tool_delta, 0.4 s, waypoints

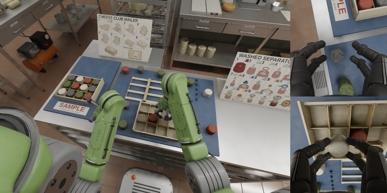R 107 629 311, 0 100 1, -98 0 20, 31, tips 18 -24 146, 18 24 146, -18 23 146, -18 -23 146. L -237 635 313, -47 85 23, 43 -1 90, 55, tips 18 35 146, 18 -36 146, -18 -36 147, -18 35 146. Base. Head 12 56. Camera 746, 0 83 56, 100 0 0

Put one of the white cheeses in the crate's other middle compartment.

R502504502499500500485t500503499i500495499m500496499r500505498 L503497503498503504501i500500500m500499500r500500500 B500500500 E501500
